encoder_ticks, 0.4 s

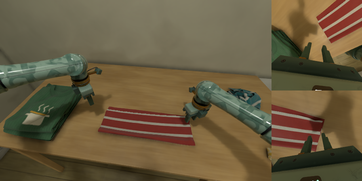R joints 59 36 -66 85 94 -106 51, 505 -225 864, 0 -1 -100, 44 -90 1, 33. L joints 85 53 -91 99 110 -98 29, 484 292 957, 3 2 -100, -74 -67 -4, 36. Torso joints 369. Base. Head 8 45. Camera 136 11 1408, 70 10 -71, 14 -99 0
2718,2454,1294,3011,3123,839,2626,33,3012,2652,1018,3176,3301,928,2379,36,369,0,0,2048,2139,2561

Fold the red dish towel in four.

2700,2468,1284,3038,3106,857,2826,33,3047,2710,1006,3238,3345,901,2508,36,369,0,0,2048,2139,2561
